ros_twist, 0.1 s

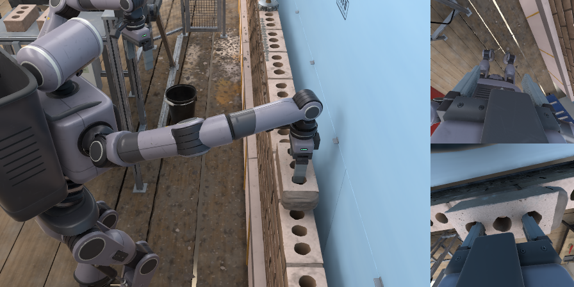R 391 -654 1111, -1 0 -100, -71 -71 1, 77. L 343 -6 1205, 0 0 -100, 0 -100 0, 94. Camera -327 -1104 1900, 52 56 -65, 73 -69 -1

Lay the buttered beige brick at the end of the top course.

right_twist: {linear: {x: 0.107, y: 0.112, z: 0.005}, angular: {x: 0.00, y: 0.00, z: 0.00}}
right_gripper: {position: 0.067}
left_twist: {linear: {x: 0.000, y: 0.000, z: 0.000}, angular: {x: 0.00, y: 0.00, z: 0.00}}
left_gripper: {position: 0.094}
